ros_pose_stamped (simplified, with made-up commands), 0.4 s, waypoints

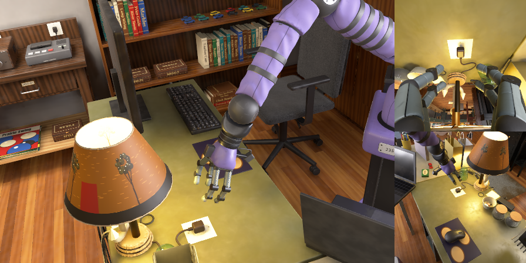R 511 -458 142, 33 -32 -89, 71 70 1, 60, tips 18 -38 147, 18 38 146, -18 37 146, -18 -37 146. Camera 1204 -54 844, -72 -43 -54, -46 88 -10
pose: {position: {x: 0.5113, y: -0.4583, z: 0.1418}, orientation: {x: 0.376, y: 0.896, z: -0.088, w: 0.221}}
gripper: {position: 0.0595}
thumb: {thumb_x: 0.0183, thumb_y: -0.0377, thumb_z: 0.1467}
index: {index_x: 0.0184, index_y: 0.0378, index_z: 0.1463}
middle: {middle_x: -0.0184, middle_y: 0.0370, middle_z: 0.1462}
ring: {ring_x: -0.0184, ring_y: -0.0371, ring_z: 0.1461}

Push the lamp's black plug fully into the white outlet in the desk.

finished: true
